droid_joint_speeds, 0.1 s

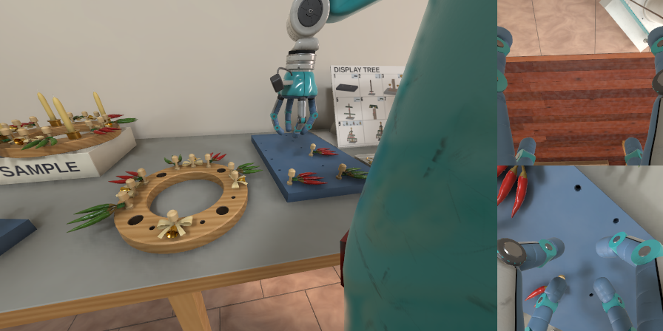R joints 67 113 -81 131 97 -67 80, 290 -458 114, -1 1 -100, 67 -74 -1, 39, tips 0 -26 123, 26 0 123, 0 27 123, -26 0 123. L joints 131 99 -98 125 -55 99 -39, 304 347 338, 0 0 -100, 0 -100 0, 126, tips 0 73 123, 73 0 123, 0 -73 123, -73 0 123. Torso joints 414. Base. Head -53 29. Camera 132 -72 233, 53 -70 -48, -80 -61 0

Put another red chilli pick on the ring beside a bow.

[-0.25, 0.38, -0.18, -0.27, 0.16, 0.32, 0.70, 0.69, 0.000, 0.000, 0.000, 0.000, 0.000, 0.000, 0.000, 0.000, 0.000, 0.000, 0.000, 0.000, 0.00, -0.01, 0.00, 0.00, 0.00, 0.00, 0.00, 0.00, 0.000, 0.000, 0.000, 0.000, 0.000, 0.000, 0.000, 0.000, 0.000, 0.000, 0.000, 0.000, 0.000, 0.000, 0.000, 0.00, 0.00, 0.00]
